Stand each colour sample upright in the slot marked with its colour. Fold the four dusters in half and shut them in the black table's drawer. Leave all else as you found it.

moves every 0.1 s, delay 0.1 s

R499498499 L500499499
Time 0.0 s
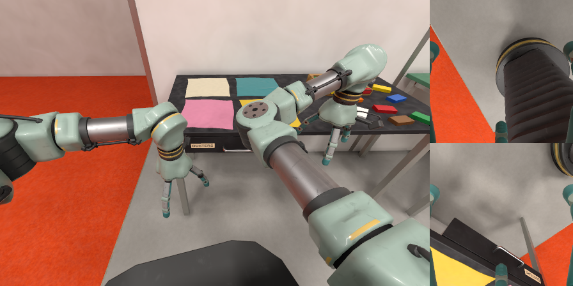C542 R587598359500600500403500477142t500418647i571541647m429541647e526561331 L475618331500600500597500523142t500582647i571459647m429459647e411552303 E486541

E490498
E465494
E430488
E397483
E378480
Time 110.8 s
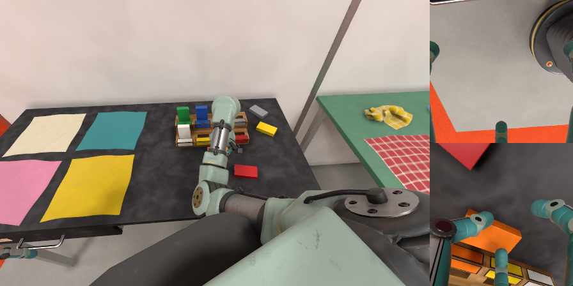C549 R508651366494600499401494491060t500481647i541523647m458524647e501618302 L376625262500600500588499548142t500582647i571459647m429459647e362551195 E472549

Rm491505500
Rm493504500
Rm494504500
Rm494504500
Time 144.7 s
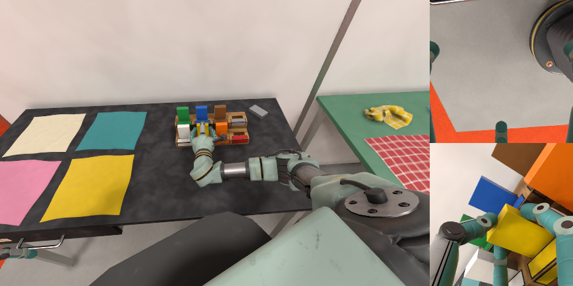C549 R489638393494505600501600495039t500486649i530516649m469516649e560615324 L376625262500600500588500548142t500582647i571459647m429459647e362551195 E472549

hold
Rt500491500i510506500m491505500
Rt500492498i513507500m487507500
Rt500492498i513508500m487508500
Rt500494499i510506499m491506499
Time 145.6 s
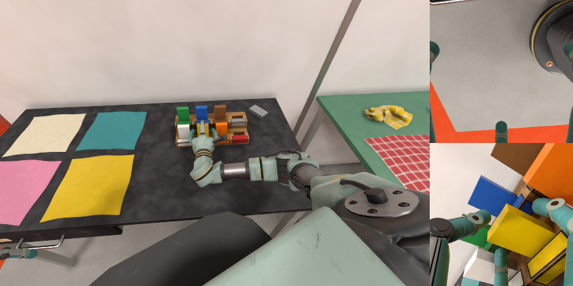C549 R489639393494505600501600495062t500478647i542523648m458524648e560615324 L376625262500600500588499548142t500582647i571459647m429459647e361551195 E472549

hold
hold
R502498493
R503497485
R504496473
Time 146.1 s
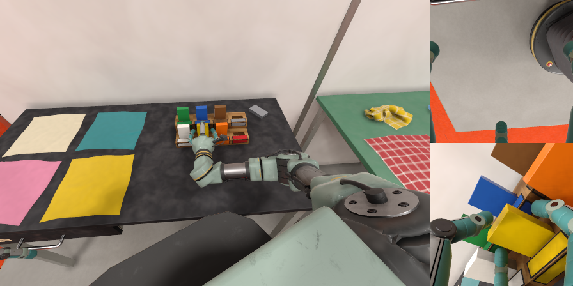C549 R489638392494505600501600495059t500480647i541523647m459523647e560615324 L376625262500600500588500548142t500582647i571459647m429459647e362551195 E472549

R505493466499499500500
R508489463495496497500
R512485465491493492500e527491501
R516482467488489489500
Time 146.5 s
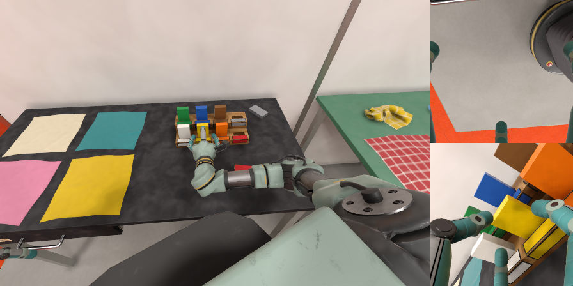C549 R491636381492508599502600492059t500480647i541523647m459523647e563617321 L376625262500600500588499548142t500582647i571459647m429459647e362551195 E472549

R517481470486488487500
R518484475486487486500
R517488480485487486500
R517492487485486486500
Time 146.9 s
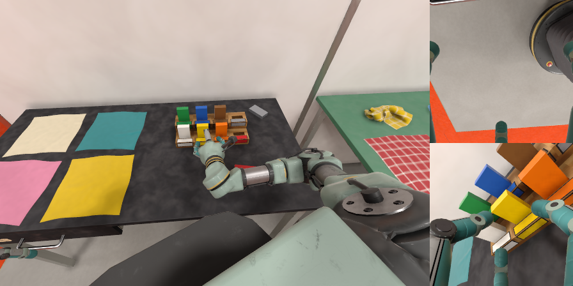C549 R495632372481525595519596478059t500480647i541523647m459523647e575611323 L376625262500600500588500548142t500582647i571459647m429459647e361551195 E472549

R515495492485486486500
R515496495485486486500
R515497495485487486500
R515497495485487486500
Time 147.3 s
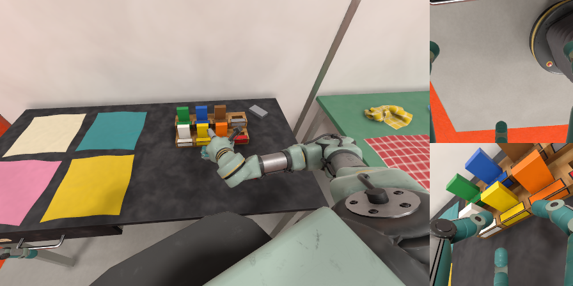C549 R500631369473545585538586467059t500480647i541523647m459523647e584601327 L376625262500600500588500548142t500582647i571459647m429459647e361551195 E472549

R515497495485487486500
R515497496485487486500
R515497496485487486500
R515498496485487486500
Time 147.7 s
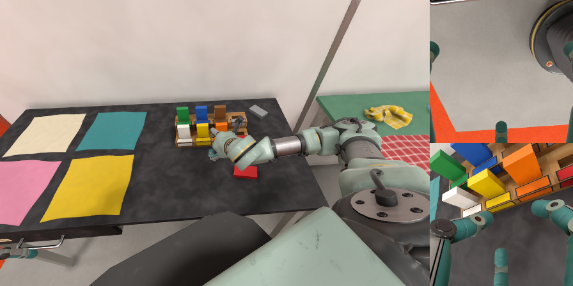C549 R504631367470562572556573460059t500480647i541523647m459523647e591589330 L376625262500600500588500548142t500582647i571459647m429459647e361551195 E472549

R515500495485486486500
R515503493484486486500
R515506491484486486500
R514509489485487486500
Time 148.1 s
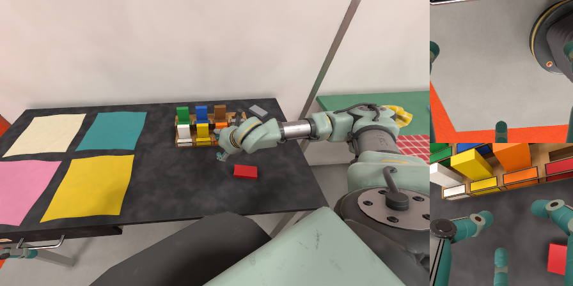C549 R509632365471578555573555459059t500480647i541523647m459523647e596579332 L376625262500600500588500548142t500582647i571459647m429459647e361551195 E472549

R514511488485487486500
R514512488485487486500
R514512488485487486500
R514512488485487486500
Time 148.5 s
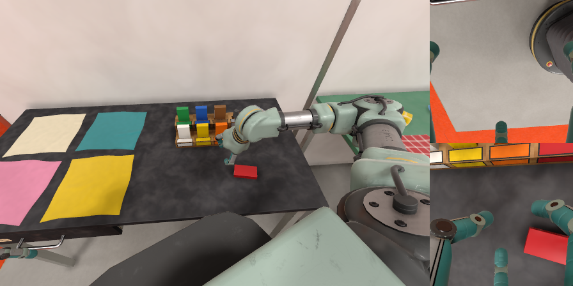C549 R514636361478590537586536463059t500480647i541523647m459523647e596574333 L376625262500600500588500548142t500582647i571459647m429459647e361551195 E472549

R514513488485486486500
R514514488485486486500
R513516488485486486500
R513520488485487486500
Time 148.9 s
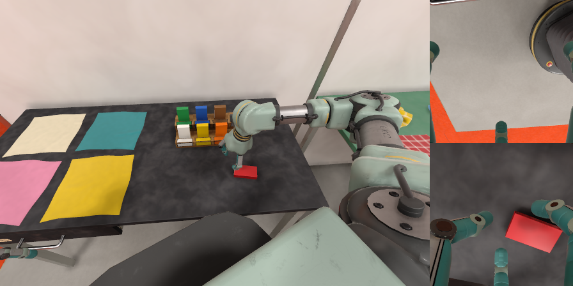C549 R518641357488598518595516473059t500480647i541523647m459523647e594573335 L376625262500600500588500548142t500582647i571459647m429459647e361551195 E472549

R512523489486488487500
R510523490488490489500
R508520492491492491500
R506513495
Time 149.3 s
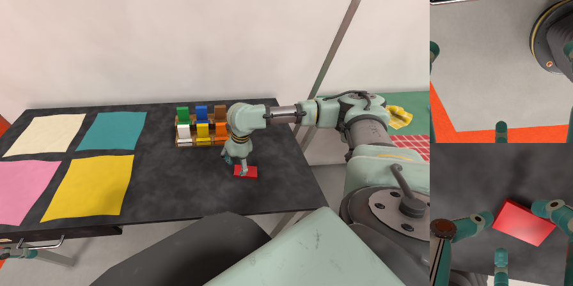C549 R522649353501600502599499485059t500480647i541523647m459523647e590574337 L376625262500600500588500548142t500582647i571459647m429459647e361551195 E472549

R504506497
hold
hold
R500499499500500500500
hold
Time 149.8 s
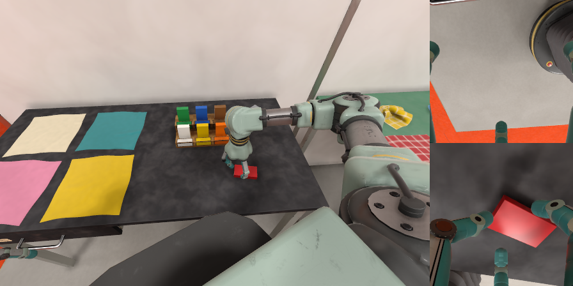C549 R523651352505600499599495488059t500480647i541523647m459523647e588576338 L376625262500600500588500548142t500582647i571459647m429459647e361551195 E472549

R500501499
R500504499500500499500
R500508499
R500511499
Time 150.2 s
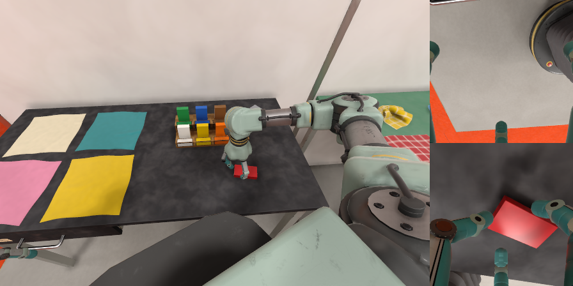C549 R523652352505600499599495488059t500480647i541523647m459523647e587576338 L376625262500600500588500548142t500582647i571459647m429459647e361551195 E472549

R500512499
R501513499
R501511499
R501508500
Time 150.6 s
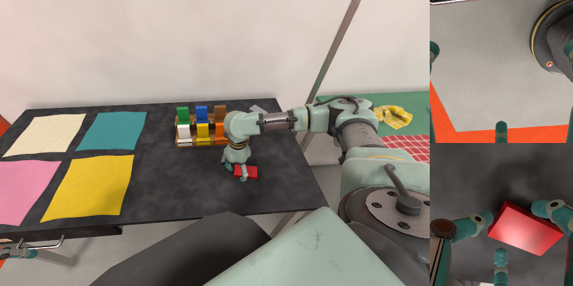C549 R523657352506600499599494488059t500480647i541523647m459523647e586578337 L376625262500600500588500548142t500582647i571459647m429459647e361551195 E472549

hold
hold
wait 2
Rt500506500i489494501m510494501
Ri490494501
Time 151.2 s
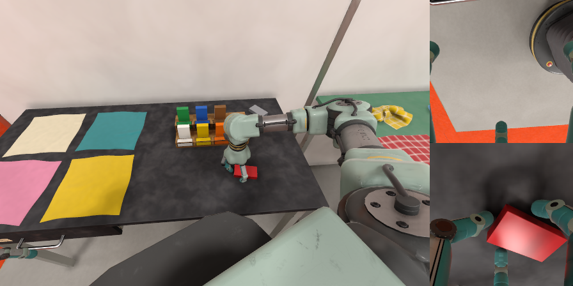C549 R523658352506600499599494488059t500480647i541523647m459523647e586579337 L376625262500600500588500548142t500582647i571459647m429459647e361551195 E472549

Ri490494501m510494501
Ri489494500m511494500
Rt500502499i489494499m511494499
Ri488494498m512494498
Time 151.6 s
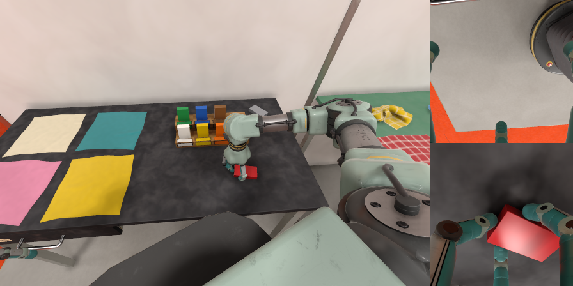C549 R523658352506600499599494488041t500485647i531517649m469517648e586579337 L376625262500600500588500548142t500582647i571459647m429459647e361551195 E472549

R500500499t500503498m511495498
Rt500504497m511496498
Rt500505497
Rt500506497
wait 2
R501495499
R501490499
R501482499
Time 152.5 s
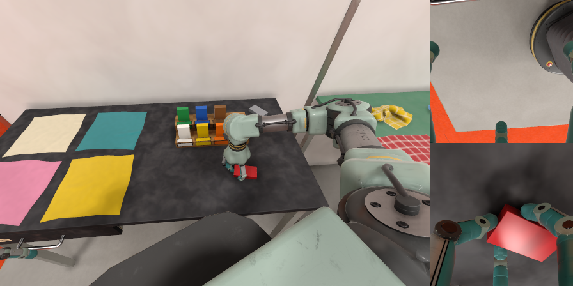C549 R523658352506600499599494488039t500486646i531516649m469517649e586579337 L376625262500600500588500548142t500582647i571459647m429459647e361551195 E472549

R501474500501500501500
R502464503505503504500
R503459507509507508500
R504461510512510511500
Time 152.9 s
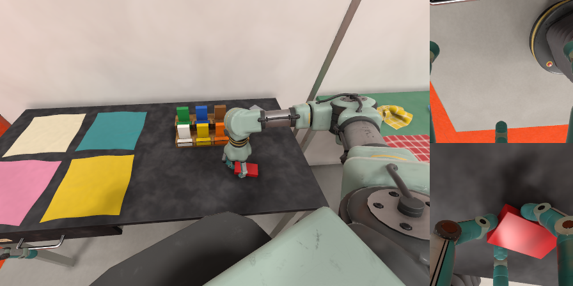C549 R523652352505600500599495487039t500487646i531516649m469517649e588576337 L376625262500600500588500548142t500582647i571459647m429459647e361551194 E472549

R505467511513512513500
R505472511514512513500
R505475511514512513500
R504478512514512513500
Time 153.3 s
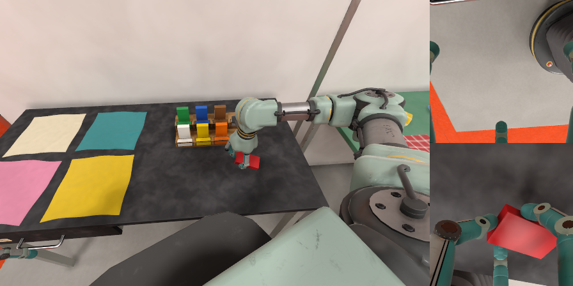C549 R524640356492599514596511476039t500487646i531516649m469517649e597570334 L376625262500600500588500548142t500582647i571459647m429459647e361551195 E472549

R504481513514513513500
R504484513514513514500
R504487513515513514500
R504490514515512513500
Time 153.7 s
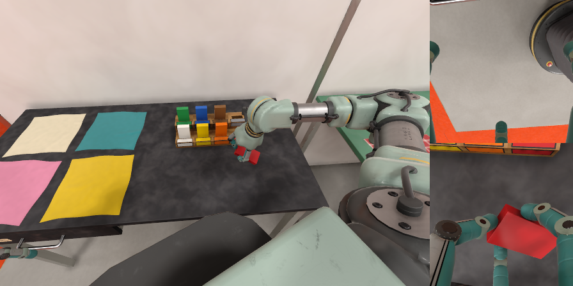C549 R525634361482593532589529466039t500487646i531516649m469517649e604568329 L376625262500600500588500548142t500582647i571459647m429459647e361551195 E472549

R504491514515512513500
R503492515514512513500
R503492514514512514500
R503492514514512514500
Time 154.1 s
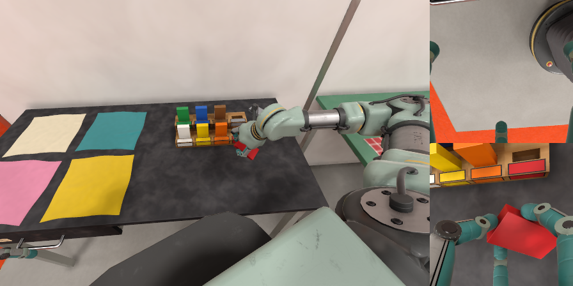C549 R526631366474583549578548460039t500487646i531517649m469517649e609569324 L376625262500600500588500548142t500582647i571459647m429459647e361551195 E472549

R503493514515512513500
R503493515515512513500
R503494515515512513500
R502496516515512513500
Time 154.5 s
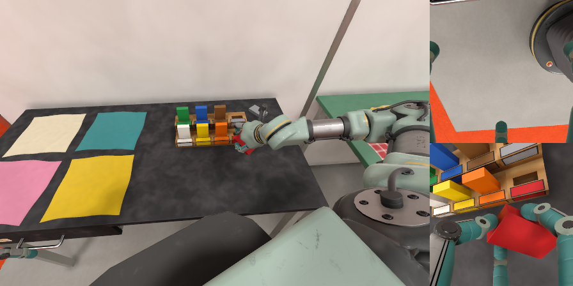C549 R526628372470569566564565460039t500487646i531517649m469517649e611571322 L376625262500600500588500548142t500582647i571459647m429459647e361551195 E472549

R503498517515513513500
R502499517515513514500
R502500518515512514500
R502501518514512514500
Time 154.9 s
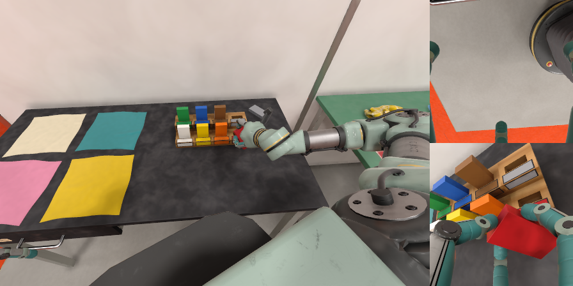C549 R527627378472553580548580464039t500487646i531517649m469517649e610576321 L376625262500600500588500548142t500582647i571459647m429459647e361551195 E472549

R502501518514512513500
R502501518514513513500e485526502
R502501518515513513500
R501503520515512513500
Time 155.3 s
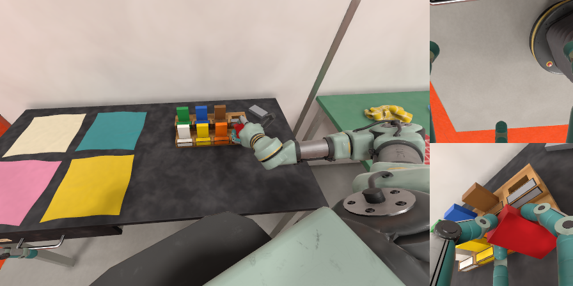C549 R528627385477536590530591472039t500487646i531517649m469517649e607584320 L376625262500600500588500548142t500582647i571459647m429459647e361551195 E472549

R501504520514512513500
R501506519512510511500
R501507517510509509500
R501507513508507507500
